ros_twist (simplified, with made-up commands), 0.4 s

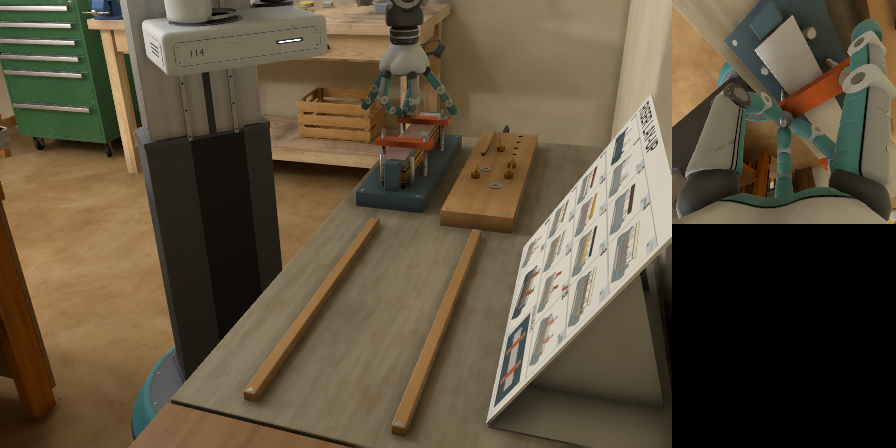R 192 375 79, 0 0 -100, 70 -72 0, 17, tips 0 -17 133, 99 -32 140, 10 13 133, -10 13 133, -98 -32 141. Camera 1382 -328 491, -82 37 -44, 43 90 -5

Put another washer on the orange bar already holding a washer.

twist: {linear: {x: 0.000, y: 0.000, z: -0.015}, angular: {x: 0.00, y: 0.00, z: 0.00}}
gripper: {position: 0.002}
thumb: {thumb_x: 0.000, thumb_y: 0.002, thumb_z: -0.003}
index: {index_x: 0.000, index_y: 0.000, index_z: 0.000}
middle: {middle_x: 0.000, middle_y: 0.002, middle_z: 0.000}
ring: {ring_x: 0.000, ring_y: 0.003, ring_z: 0.000}
little: {little_x: 0.000, little_y: 0.000, little_z: 0.000}
